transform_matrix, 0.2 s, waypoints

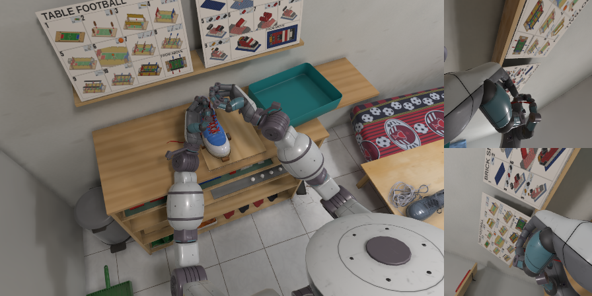R 809 67 1123, 17 96 23, 99 -17 -3, 0, tips 24 49 134, 29 65 136, 9 56 79. L 814 67 1074, -18 -60 78, -98 15 -12, 7, tips 24 -39 133, 27 -77 136, 9 -54 93. Base. Camera 176 271 1826, 51 -20 -84, -37 -93 0
right matrix: -0.007 0.985 0.172 0.809 -0.232 -0.169 0.958 0.067 0.973 -0.034 0.230 1.123; gripper: 0.000; thumb: 0.024 0.049 0.134; index: 0.029 0.065 0.136; middle: 0.009 0.056 0.079
left matrix: 0.041 -0.982 -0.184 0.814 0.784 0.146 -0.604 0.067 0.620 -0.119 0.776 1.074; gripper: 0.007; thumb: 0.024 -0.039 0.133; index: 0.027 -0.077 0.136; middle: 0.009 -0.054 0.093
base: 0.000 0.000 0.000

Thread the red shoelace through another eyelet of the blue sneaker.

right matrix: -0.007 0.985 0.172 0.809 -0.233 -0.169 0.958 0.067 0.973 -0.034 0.230 1.123; gripper: 0.001; thumb: 0.025 0.059 0.129; index: 0.030 0.056 0.131
left matrix: 0.041 -0.982 -0.183 0.817 0.784 0.145 -0.603 0.056 0.619 -0.119 0.776 1.091; thumb: 0.024 -0.039 0.134; index: 0.026 -0.077 0.135; middle: 0.008 -0.054 0.094
